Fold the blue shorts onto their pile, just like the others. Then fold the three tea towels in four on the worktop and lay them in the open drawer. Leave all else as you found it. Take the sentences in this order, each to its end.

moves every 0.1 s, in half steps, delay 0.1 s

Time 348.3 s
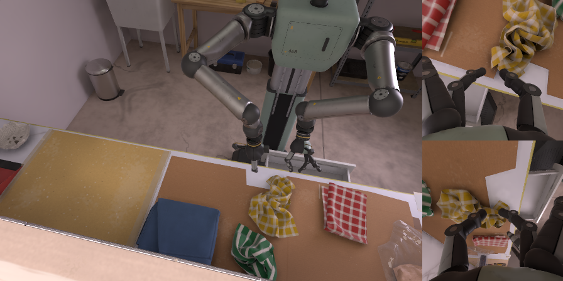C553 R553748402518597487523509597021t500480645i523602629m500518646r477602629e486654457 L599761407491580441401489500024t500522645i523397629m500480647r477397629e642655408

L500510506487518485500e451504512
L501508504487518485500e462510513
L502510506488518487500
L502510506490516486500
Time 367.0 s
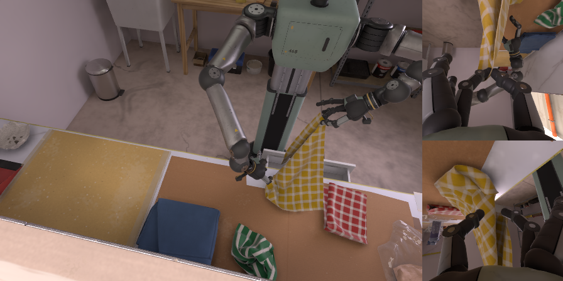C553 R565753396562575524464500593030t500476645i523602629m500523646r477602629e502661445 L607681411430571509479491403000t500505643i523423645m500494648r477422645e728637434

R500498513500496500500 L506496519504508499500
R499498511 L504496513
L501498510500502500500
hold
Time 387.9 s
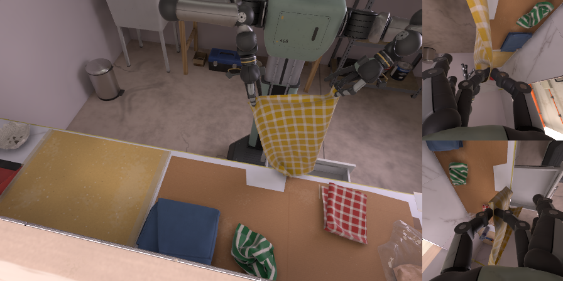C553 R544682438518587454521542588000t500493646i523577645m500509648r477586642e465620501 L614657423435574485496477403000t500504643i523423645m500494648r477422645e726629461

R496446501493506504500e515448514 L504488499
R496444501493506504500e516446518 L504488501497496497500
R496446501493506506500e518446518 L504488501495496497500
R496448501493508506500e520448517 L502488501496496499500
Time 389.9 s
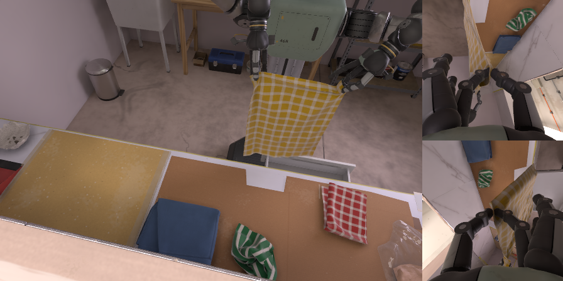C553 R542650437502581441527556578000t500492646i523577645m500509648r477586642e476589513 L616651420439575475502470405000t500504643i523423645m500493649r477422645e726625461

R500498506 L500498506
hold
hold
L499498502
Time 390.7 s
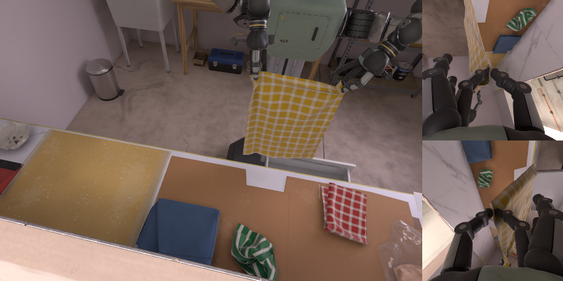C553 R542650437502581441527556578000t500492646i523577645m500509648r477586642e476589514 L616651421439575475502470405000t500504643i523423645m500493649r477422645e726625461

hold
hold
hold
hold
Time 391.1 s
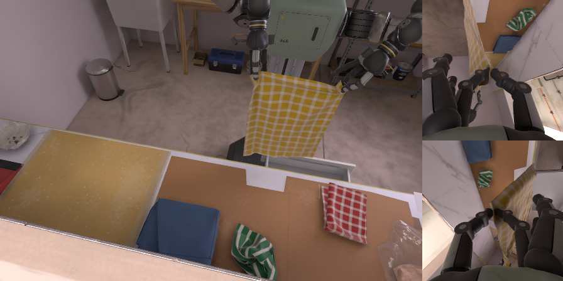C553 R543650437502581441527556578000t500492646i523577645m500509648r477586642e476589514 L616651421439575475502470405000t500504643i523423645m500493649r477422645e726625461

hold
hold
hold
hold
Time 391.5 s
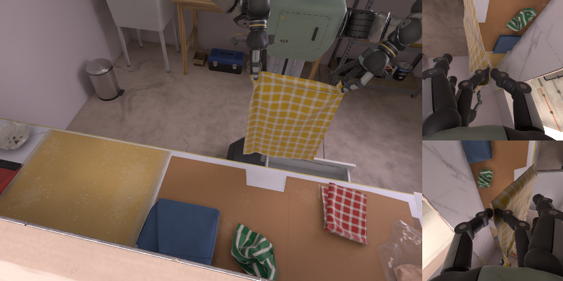C553 R543650437502581441527556578000t500492646i523577645m500509648r477586642e476589514 L616651421439575475502470405000t500504643i523423645m500493649r477422645e726625461

hold
hold
hold
hold
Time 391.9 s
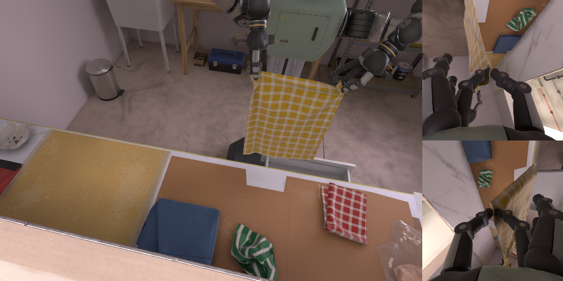C553 R543650437502581441527556578000t500492646i523577645m500509648r477586642e476589514 L616651421439575475502470405000t500504643i523423645m500493649r477422645e726625461

hold
hold
hold
hold
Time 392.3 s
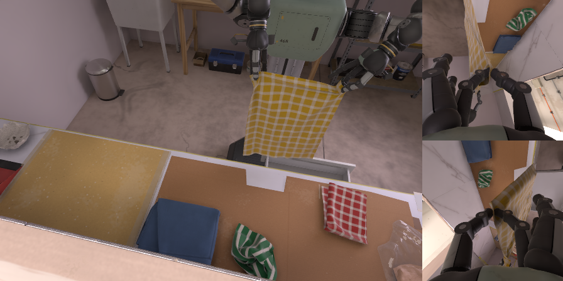C553 R543650437502581441527556578000t500492646i523577645m500509648r477586642e476589514 L616651421439575475502470405000t500504643i523423645m500493649r477422645e726625461

R499504502 L499504504
R499512502502500499500 L501510504
R497518503504500499500 L501518502
R497522503504500501500 L501524502499502498500
R499528504504498501500 L503528503
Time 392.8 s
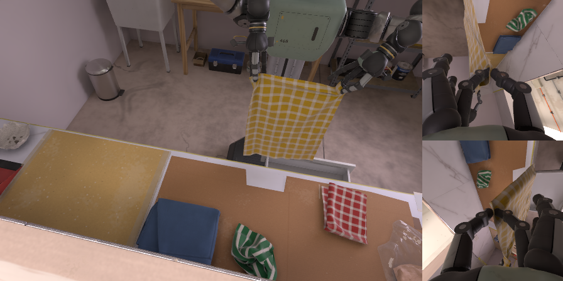C553 R542652437502582442527555579000t500492646i523577645m500509648r477586642e476590513 L616653421439575475502470405000t500504643i523423645m500493649r477422645e726626461

R499532504506498500500 L503532503
R497534503508500500500 L501536504502500499500e506510505
R497536503508500500500 L501540502e501508504
R499540502509498502500 L502542501501502498500
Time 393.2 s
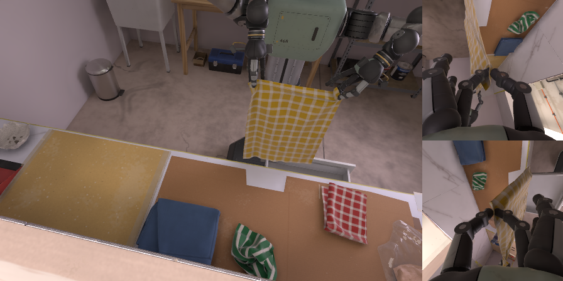C553 R542660437502585447526550582000t500492646i523577645m500509648r477586642e475593508 L617661421439576476501471404000t500504643i523423645m500493649r477422645e728629462

R498542501511498501500 L502546501
R497540490511498501500 L501544498501502498500
R494538481509498502500e506510471 L498540494503502497500
R491536469508498500500e508510471 L494538481
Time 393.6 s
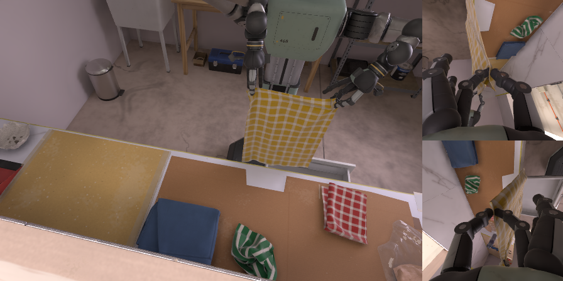C553 R542669436502588453525545586000t500493646i523577645m500509648r477586642e476595504 L617670420440577478499472404000t500504643i523423645m500493649r477422645e728632462

R489534462508500500500 L493538469501500496500
R489530455509500502500 L490534459501502496500
R488528453509500502500 L488530453501502496500
R489524455506500500500 L489528455
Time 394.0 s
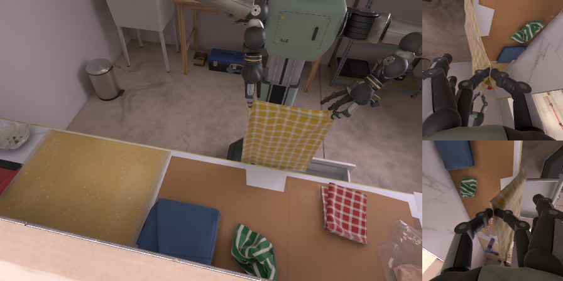C553 R539677426501592461524538589000t500493646i523577645m500510648r477586642e479598494 L615680412442579480497474404000t500504643i523423645m500493648r477422645e724634456

R488522458502498501500 L490524457501500496500
R488520460502498501500 L490520459
R490518459504500501500 L490520459501502496500
R489516455 L491520455
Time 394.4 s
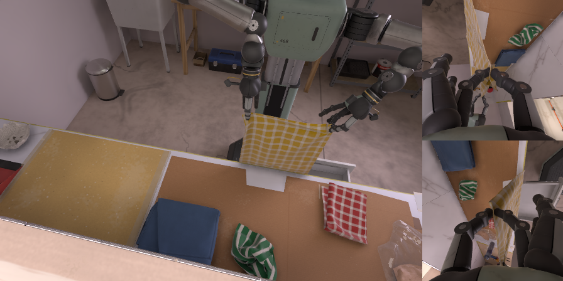C553 R537682417501593464523535591000t500493646i523577645m500510648r477586642e481600490 L613685403443580481496475403000t500504643i523423645m500493648r477422645e720635451

R488518453502500501500e521508471 L490516453499500496500e469496472
R488518453504500501500e525506470 L488516453499500496500e466494470
R488514453502500501500 L488514453501500496500
R486514454502500501500 L488516453
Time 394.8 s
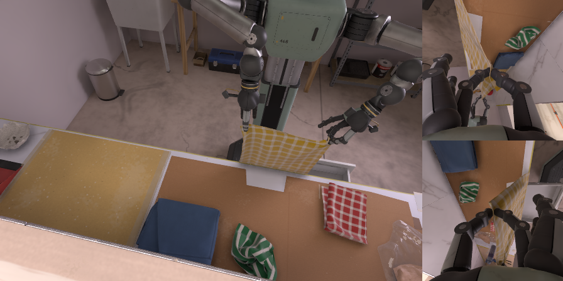C553 R535686406500594467523532592000t500493646i523577645m500510648r477586642e485602483 L611689392445582483494475403000t500504643i523423645m500493648r477422645e713635445

R486514454 L488514453499500496500
R488514453 L488514453
R489514455501500502500 L488514453499500496500
R489514455 L491514455499500496500
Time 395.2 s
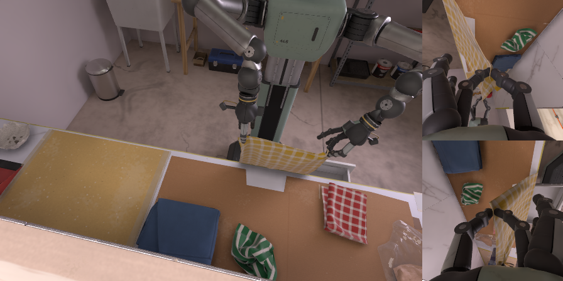C553 R533690395500595469522530593000t500493646i523577645m500510648r477586642e490605477 L608693381447583483493476403000t500504643i523423645m500493648r477422645e706635439

R489512455 L491512455499500496500
R488512453498500501500 L488512453499500496500
R486512454 L488512453497500497500
R486512454499500502500 L488514453496498495500
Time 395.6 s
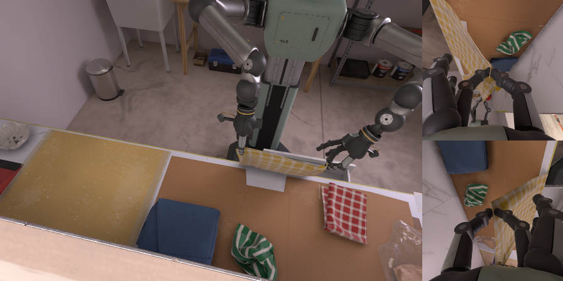C553 R530693385499595469522530593000t500493646i523577645m500510648r477586642e495608471 L606697370449585483492476403000t500504643i523423645m500493648r477422645e697635434

R489514455 L488514453
R489512455496500501500 L488512453495498497500
R490512457e534518473 L491512455493498496500
R488512460 L490510459
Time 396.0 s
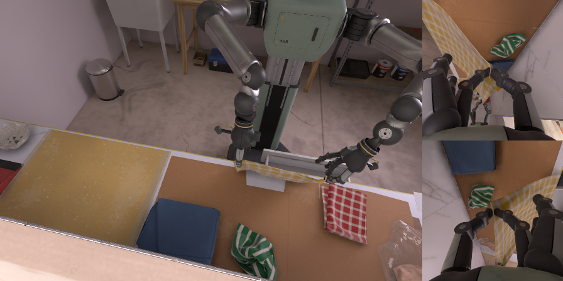C553 R528697374498595469522531593000t500493646i523577645m500510648r477586642e501612465 L603700359452586481492475404000t500504643i523423645m500493649r477422645e688635430

R489510464496500501500 L492508465495498497500
R491510469 L493508471495498497500
R493506475 L494508473495498497500
R494506479498500501500 L493506477495498497500
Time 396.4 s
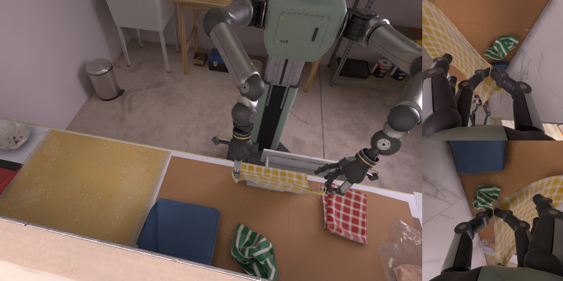C553 R526699365498594467521533592000t500493646i523577645m500510648r477586642e508615460 L602703350454586478493471404000t500504643i523423645m500493649r477422645e680635427

R495504483 L495504483
R496502487 L499502488498498499500
R498502492 L498502492498498499500
R498500499498500501500 L499500496
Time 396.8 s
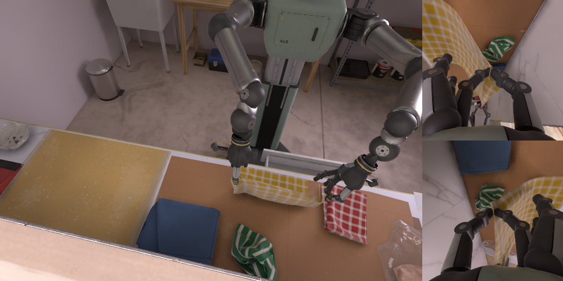C553 R525701360498594467521533592000t500493646i523577645m500510648r477586642e512618458 L600704345455586476493469405000t500504643i523423645m500493649r477422645e675636426

hold
hold
R499498504
hold
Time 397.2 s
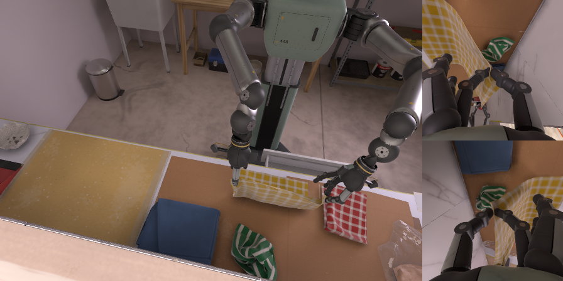C553 R525701359497594466521534592000t500493646i523577645m500510648r477586642e512619457 L600704344455586475494469405000t500504643i523423645m500493649r477422645e674636426

hold
hold
hold
hold
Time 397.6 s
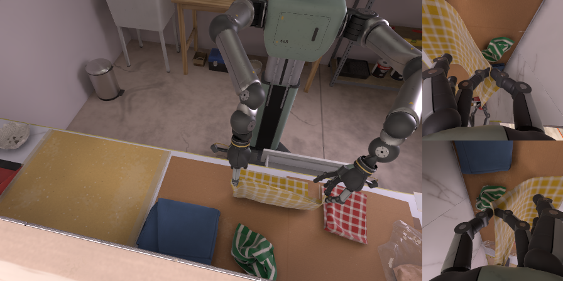C553 R525701359497594466521534592000t500493646i523577645m500510648r477586642e512619457 L600704344455586475494469405000t500504643i523423645m500493649r477422645e674636426

hold
hold
hold
hold
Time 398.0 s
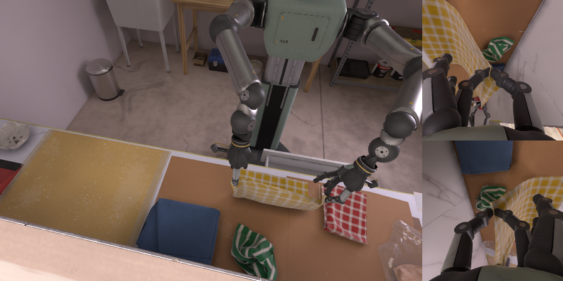C553 R525701359497594466521534592000t500493646i523577645m500510648r477586642e512619457 L600704344455586475494469405000t500504643i523423645m500493649r477422645e674636426

hold
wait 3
R499504504 L499504504
R501512504 L501512504
R502518506502500499500 L501518504501500498500
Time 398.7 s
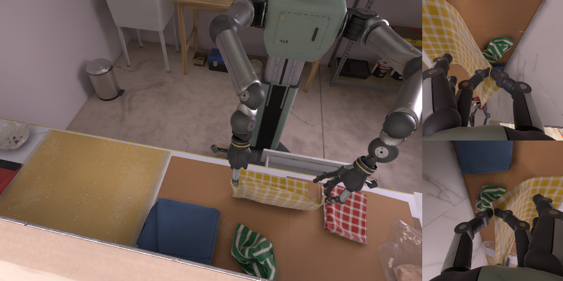C553 R525702359497594466521534592000t500493646i523577645m500510648r477586642e512619457 L600706344455586475494469405000t500504643i523423645m500493649r477422645e674637426

R502524506 L503522503
R502530506502500499500 L501526504501502498500
R502534508504500499500 L503532503
R503538510504500499500 L503536503503502497500
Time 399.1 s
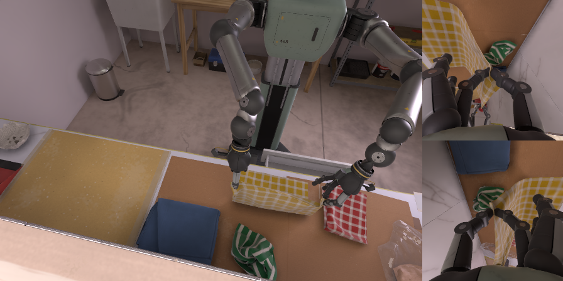C553 R525708359498595468521532592000t500493646i523577645m500510648r477586642e513622456 L601711344456587476492470405000t500504643i523423645m500493649r477422645e673638425

R504542513504500499500 L505540503
R505544515504500499500 L502542501503502497500
R505546517504500499500 L503544503503502497500
R506542519504500499500 L503540503503502497500
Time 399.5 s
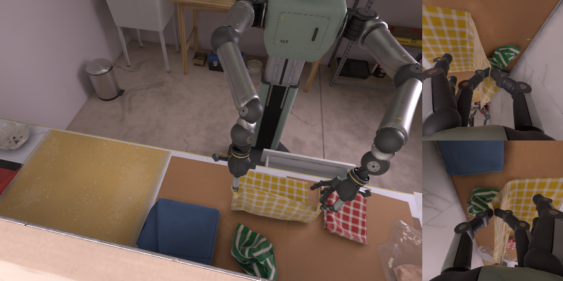C553 R527718361498596471522529593000t500493646i523577645m500510648r477586642e513627455 L601721344458588480490473404000t500504643i523423645m500493649r477422645e669642424

R506540521506500498500 L504538507503502497500
R506534527506500498500 L504534513503502497500
R508532535506500498500 L506532521503502497500
R510530541504500499500 L510530533505502496500
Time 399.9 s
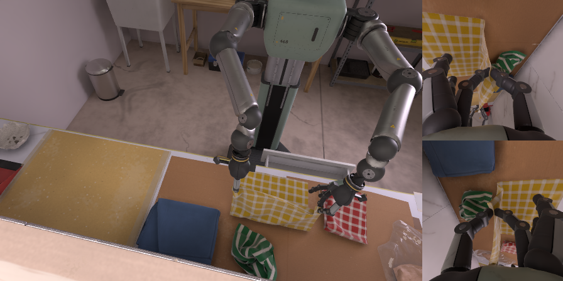C553 R528727366499597475522525594000t500493646i523577645m500510648r477586642e513632454 L602729345459590483488476404000t500504643i523423645m500493649r477422645e666646424

R509528545504500499500 L512526540505500496500
R511526551506500498500 L511524545503500497500e523506501
R511526553506500498500 L512526549503502497500
R511526553506500498500e485502506 L515526552506502498500
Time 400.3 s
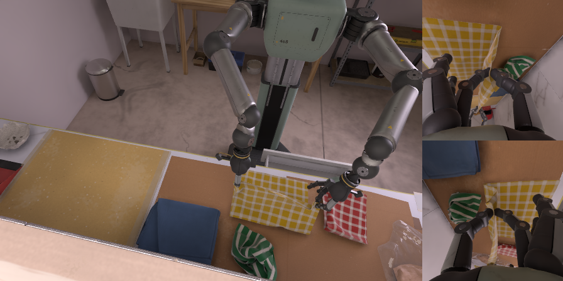C553 R531733375500598478522521595000t500493646i523577645m500510648r477586642e507633456 L604736353461591486487480403000t500504643i523423645m500493649r477422645e671648425

R511528553506498498500 L514526554506502498500
R511528551506498498500 L513526552505502496500
R511528551506500498500 L513526552505502496500
R510528549506500498500 L510526549505502496500
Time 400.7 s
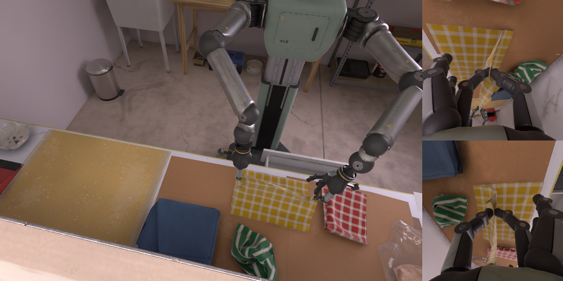C553 R534741387501598483522517596000t500493646i523577645m500510648r477586642e502634459 L608743366463592491485484402000t500504643i523423645m500493649r477422645e681651427

R510532547506500498500 L512528547506502498500
R510534541506500498500 L510528541504504499500
R509536537506500498500 L511532536503504497500
R506536536506502498500 L508534535505504496500
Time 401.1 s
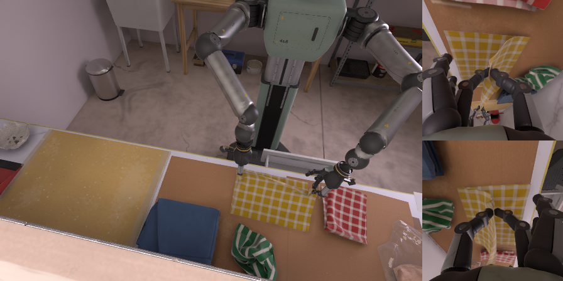C553 R536748395502599487522513597000t500493646i523577645m500510648r477586642e500637460 L610749374464593494483487402000t500504643i523423645m500493649r477422645e685654429

R506536536506502498500 L508534533505504496500
R508540535506502498500 L508536535505504496500
R508540535506500498500 L510536533505504496500
R508540535506500498500 L509536531505502496500
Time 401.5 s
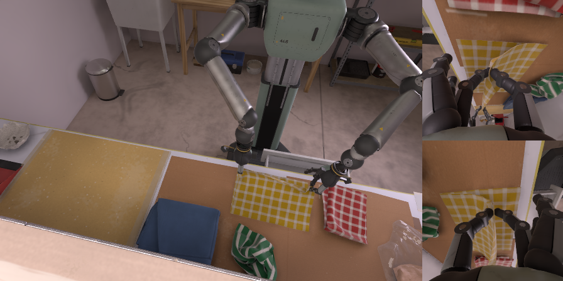C553 R538758404503600492523507597000t500493646i523577645m500510648r477586642e499643460 L612758381466594499480492402000t500504643i523423645m500493649r477422645e686658430

R508540533506502498500 L509538531505502496500
R507538529506502498500 L506536527504504499500
R505536526504500499500 L505534526504504499500
R505534524504500499500 L507530523503504497500
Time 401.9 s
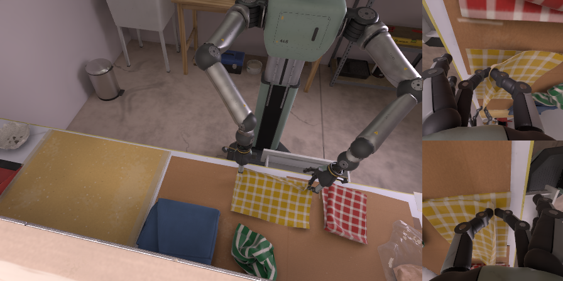C553 R539767410504600496524503597000t500493646i523577645m500510648r477586642e499649460 L613767387468595503478496403000t500504643i523423645m500493649r477422645e685662431

R504528520504502499500 L506526521503502497500
R503526518e513512494 L503524518
R503520516502500499500e511512495 L502518514501502498500
R502514514 L503514512
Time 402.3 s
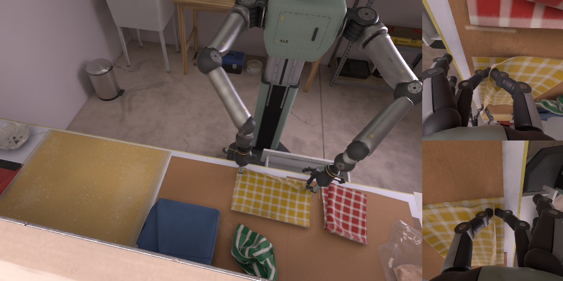C553 R540773413505600498525501597000t500493646i523577645m500510648r477586642e501652459 L614772391469595506476498403000t500504643i523423645m500493649r477422645e684665431

R501510510502500499500 L502510508502502499500
R500504506 L502504506
hold
hold
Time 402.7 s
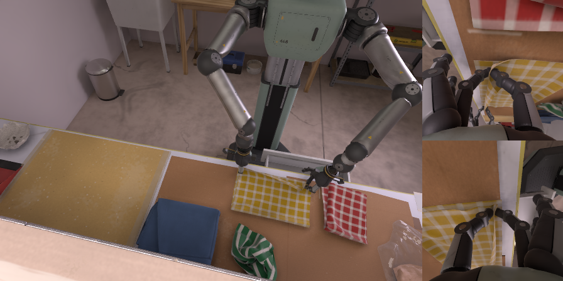C553 R540775414505600499525500597000t500493646i523577645m500510648r477586642e501653460 L614774392469595507475499403000t500504643i523423645m500493649r477422645e684666431

hold
R497498503 L499498502
R495500504 L497498505
R493500504 L495498506
R493498504 L493498506
R493498504 L493496506
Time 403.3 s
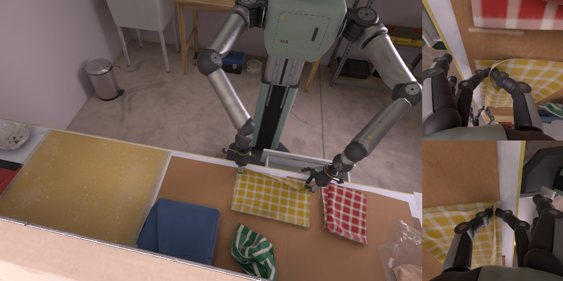C553 R540775415505600499525500597000t500493646i523577645m500510648r477586642e500653460 L614774392469595507475499403000t500504643i523423645m500493649r477422645e683666431

R493498506 L495496506
hold
hold
hold
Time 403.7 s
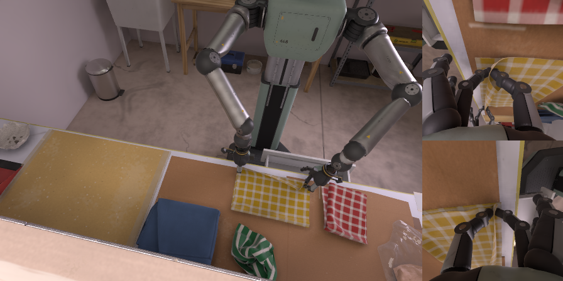C553 R539775415505600499525500597000t500493646i523577645m500510648r477586642e499653460 L613774393469595507475499403000t500504643i523423645m500493649r477422645e683666431

Rt500524486i500503499m500465478r500502499 Lt500482490i500497499m500535476r500498499
Rt500509493i500513494m500482489r500507495 Lt500496496i500489495m500517488r500489494
R499498502t500491498i500520489m500503497r500514490 Lt500512501i500480488m500494497r500482489
Rt500485499i500517489m500511499 Lt500517502i500482488m500486498r500483489
Rt500484499i500513491m500514500r500511491 Lt500520503i500487491m500485499r500487491
Rt500489500i500508493m500511501r500507494 Lt500513501i500491493
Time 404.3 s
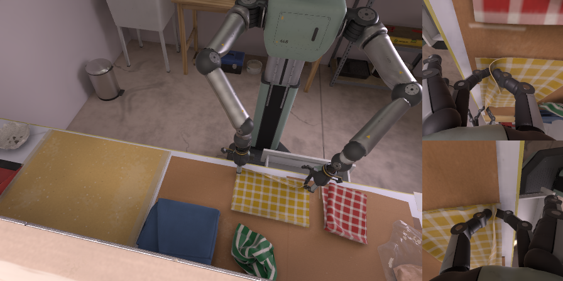C553 R538775415505600499525500597007t500487644i523594636m500511645r477595636e499653460 L613774393470595507475499403005t500512644i523406636m500489646r477407636e683666431

Rt500495500m500504500r500504496 Lt500506500m500496500r500495496
Rr500504496 Lt500501500r500496497
L499498504
Rr500502498
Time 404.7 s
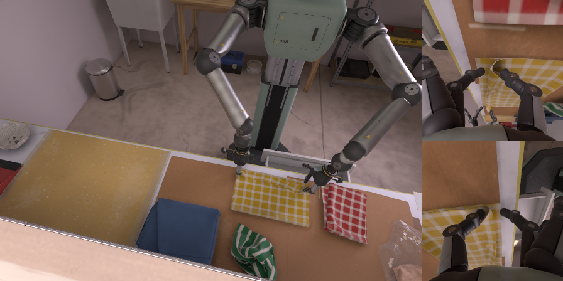C553 R539775415505600499525500597027t500477645i523602629m500521646r477599633e499653460 L613774393470595507475499403028t500523645i523398630m500478646r477399630e683666431

R499496504 L501496504
L501496504
Rr500505495 L501496504
R501496502 L501496504
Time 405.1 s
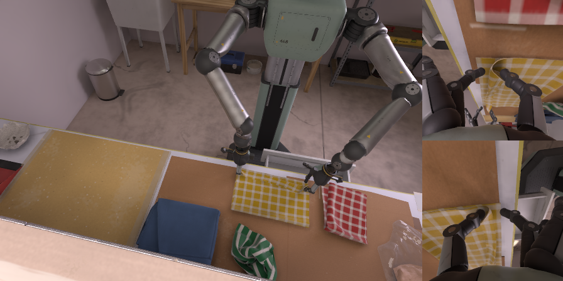C553 R538774415505600499525500597027t500477645i523602629m500521646r477597634e499653460 L613774393470595507475499403027t500523645i523399630m500479646r477397629e684666431

R499496504 L501496504
hold
hold
R501498502
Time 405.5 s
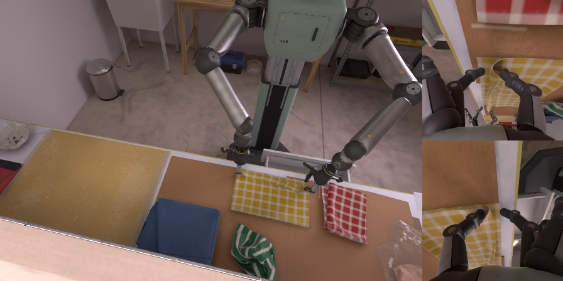C553 R538774416505600499525500597027t500477645i523602629m500521646r477598633e499653461 L613773393470595507475499403027t500523645i523399630m500479646r477397629e684666431

hold
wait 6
R499488504 L505488509499500498500
R498476509 L509478516
R498464513 L512468526499500496500e520480503
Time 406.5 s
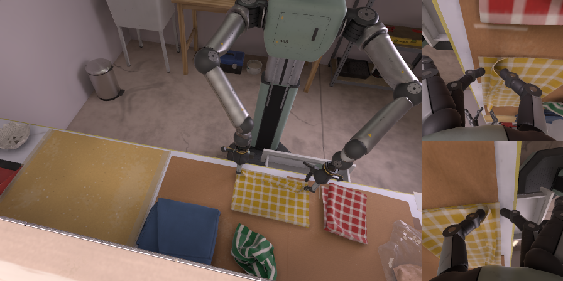C553 R538772416505600499525500597027t500477645i523602629m500521646r477598633e498652461 L614772394470595507475499403027t500523645i523399630m500479646r477397629e685665431

R496456516 L513462531499498496500e524476503
R497452511500496500500 L510458528497490497500e524478503
R498452507500490500500 L505458524497484497500
R499454502500486500500 L501458518497480497500
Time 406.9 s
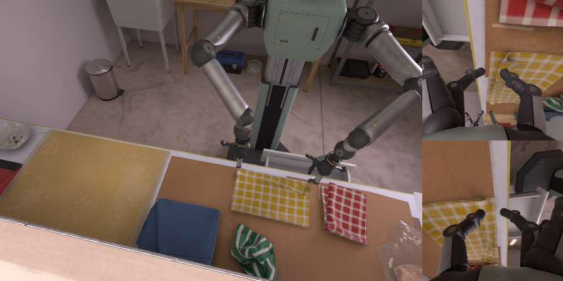C553 R538763418505600499522500597027t500477645i523602629m500521646r477598633e495646463 L616764400473596504480498402027t500523645i523399630m500479646r477397629e692660433

R499456498500480500500 L499460517497476497500
R498458494500478500500 L497462518497474497500
R500458492500478500500 L494460516496474499500
R501460489498478499500 L492462517496474499500
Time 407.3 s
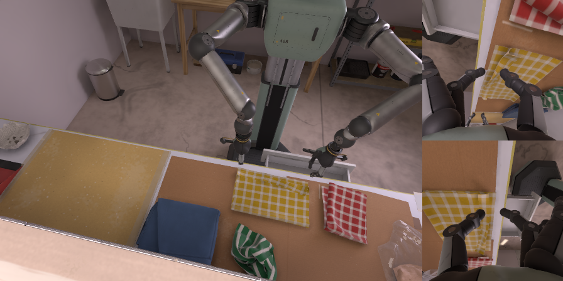C553 R538754417505600499508500600027t500477645i523602629m500521646r477598633e493639463 L616755403475597496498496400027t500523645i523399630m500479646r477397629e697657435

R500462487498476499500 L490464515495474497500
R499466484500476500500 L487468514495476497500
R500466477500478500500 L483470513496476499500
R500470473498478501500 L479472514497474497500
